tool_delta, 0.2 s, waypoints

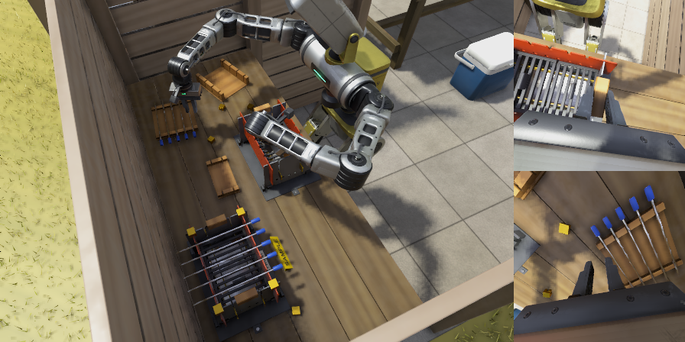R -304 978 960, 1 100 0, -100 1 8, 22. L 74 901 688, 49 85 21, 40 0 -92, 21. Base. Camera 1096, -3 83 56, 100 4 0

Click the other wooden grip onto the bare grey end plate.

R496544523499500480500 L500500500500500500480
